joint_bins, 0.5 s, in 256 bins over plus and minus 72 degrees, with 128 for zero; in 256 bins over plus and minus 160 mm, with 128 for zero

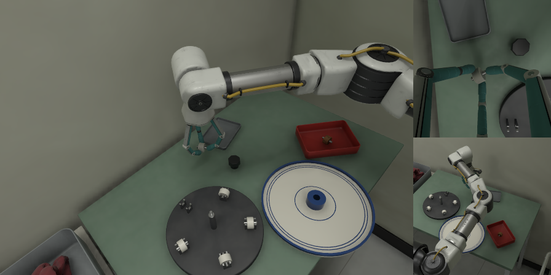R joints 106 11 -91 67 89 -94 -96, 755 -25 78, 11 -8 -99, -87 47 -14, 24, tips 0 -21 199, 12 7 197, -17 10 199. Torso joints 245. Base. Camera 321 304 667, 55 -44 -71, -70 -70 -11

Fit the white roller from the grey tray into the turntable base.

128 115 132 128 136 126 171 13 128 128 128 128 127 128 128 128 128 129 128 128 128
